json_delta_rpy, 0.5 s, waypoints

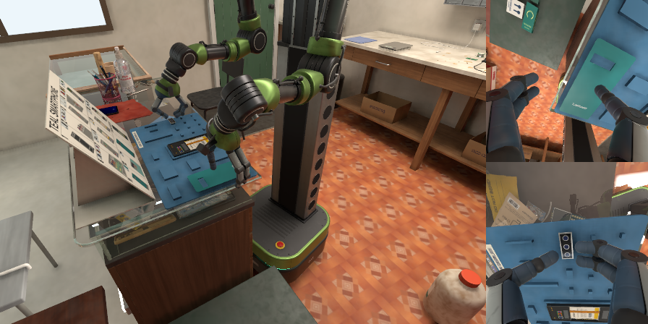R 419 -238 28, 6 -1 -100, -97 24 -6, 22, tips 0 -20 130, 12 19 131, -12 19 131. L 516 209 58, 0 0 -100, 8 -100 0, 86, tips 0 52 146, 12 -51 146, -12 -51 146. Base. Camera 862 657 501, -54 -60 -59, -73 69 -3

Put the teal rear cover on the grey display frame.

{"right": {"position": {"x": -0.8, "y": -2.6, "z": -2.0}, "rotation": {"roll": -0.3, "pitch": 0.0, "yaw": -0.1}, "thumb": {"thumb_x": 0.0, "thumb_y": 0.4, "thumb_z": 0.2}, "index": {"index_x": 0.0, "index_y": 0.2, "index_z": -0.1}, "middle": {"middle_x": 0.0, "middle_y": 0.2, "middle_z": -0.1}}, "left": {"position": {"x": -10.8, "y": -45.2, "z": -5.6}, "rotation": {"roll": -0.4, "pitch": -0.1, "yaw": -14.3}, "thumb": {"thumb_x": 0.0, "thumb_y": 0.2, "thumb_z": -0.5}, "index": {"index_x": 0.0, "index_y": 0.0, "index_z": 0.2}, "middle": {"middle_x": 0.0, "middle_y": 0.0, "middle_z": 0.2}}, "base": {"forward": 0.2, "left": -0.1, "turn_left": 0.0}}
